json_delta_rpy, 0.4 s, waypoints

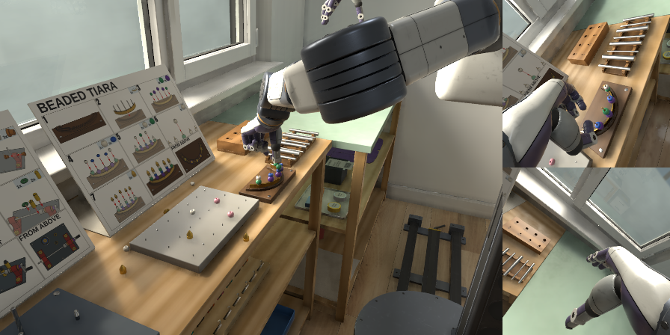R 431 -282 356, 0 0 -100, 100 0 0, 96, tips 15 -12 123, 21 106 124, 4 106 125, -13 107 122, -28 104 102. L 456 201 87, -6 -8 -99, -79 61 0, 10, tips 17 -29 106, 18 -64 108, 6 -44 74, -10 -40 66, -21 -39 60. Base. Camera 113 969 475, 41 -80 -44, -89 -45 -1

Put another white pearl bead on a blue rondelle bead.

{"right": {"position": {"x": 0.3, "y": 0.5, "z": 0.0}, "rotation": {"roll": -0.1, "pitch": 0.0, "yaw": 0.0}}, "left": {"position": {"x": 71.6, "y": 143.2, "z": -15.4}, "rotation": {"roll": -0.1, "pitch": 0.1, "yaw": -18.5}, "grip": 0.10, "thumb": {"thumb_x": -0.1, "thumb_y": 0.0, "thumb_z": 0.0}, "index": {"index_x": -0.4, "index_y": 0.2, "index_z": -0.1}, "middle": {"middle_x": -0.1, "middle_y": -0.4, "middle_z": -0.5}, "ring": {"ring_x": -0.2, "ring_y": -0.1, "ring_z": -0.8}, "little": {"little_x": -0.5, "little_y": -0.1, "little_z": -0.4}}, "base": {"forward": 0.0, "left": -0.1, "turn_left": 0.0}}
